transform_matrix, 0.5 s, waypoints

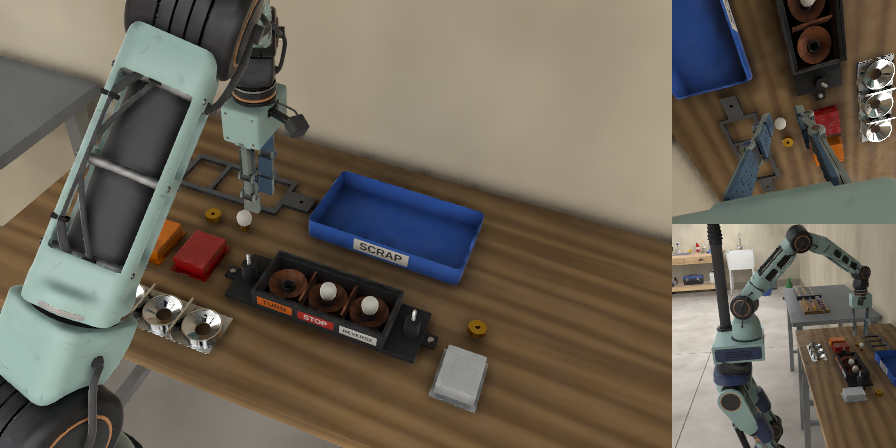R 562 73 985, 1 1 -100, -100 1 -1, 37. Base. Camera -139 -317 1660, 69 25 -68, 38 -93 4
matrix: -0.010 -1.000 0.012 0.562 -1.000 0.010 0.010 0.073 -0.010 -0.012 -1.000 0.985; gripper: 0.037
base: 0.000 0.000 0.000

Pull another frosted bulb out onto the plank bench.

matrix: -0.010 -1.000 0.007 0.488 -1.000 0.011 0.010 -0.072 -0.010 -0.006 -1.000 0.972
